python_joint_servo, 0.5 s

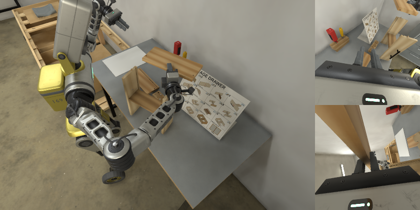R joints 121 63 -120 104 17 42 174, 471 -119 447, 20 98 -1, -1 -1 -100, 15. L joints 5 56 52 121 110 -95 -16, 343 348 410, 62 -64 -46, -72 -69 0, 20. Torso joints 449. Base. Camera 244 -709 1001, 17 57 -80, 96 -28 0
right.servo_j([2.111, 1.097, -2.092, 1.814, 0.302, 0.725, 3.034])
right.gripper.move(0.015)
left.servo_j([0.094, 0.985, 0.903, 2.111, 1.928, -1.667, -0.288])
left.gripper.move(0.020)
torso.move(0.449)
base.move(0.000, 0.000, 0.000)

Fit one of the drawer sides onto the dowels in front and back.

right.servo_j([2.097, 1.094, -2.084, 1.806, 0.310, 0.729, 3.021])
right.gripper.move(0.000)
left.servo_j([0.094, 0.986, 0.899, 2.110, 1.926, -1.664, -0.289])
base.move(-0.097, 0.000, 0.001)
